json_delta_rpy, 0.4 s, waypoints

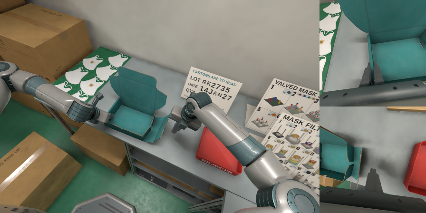R 614 -200 90, 3 21 -98, 5 -98 -21, 0. L 576 160 25, 53 2 -85, 4 -100 0, 9. Base. Camera 245 -236 750, 57 19 -80, 41 -91 7

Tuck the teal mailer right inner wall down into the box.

{"right": {"position": {"x": 1.7, "y": 2.4, "z": -28.1}}, "left": {"position": {"x": 0.0, "y": 0.4, "z": -4.6}, "rotation": {"roll": 0.0, "pitch": -0.2, "yaw": 0.0}, "grip": 0.00}}
